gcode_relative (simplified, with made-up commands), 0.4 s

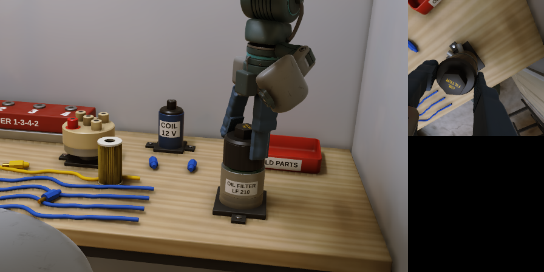R 570 -271 115, -1 2 -100, -79 -61 0, 71. Camera -271 -270 429, 94 10 -33, 12 -99 4

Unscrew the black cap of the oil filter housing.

G91 G1 X4.7 Y-4.2 Z0.3 A0.2 B0.0 C10.1 S61.4
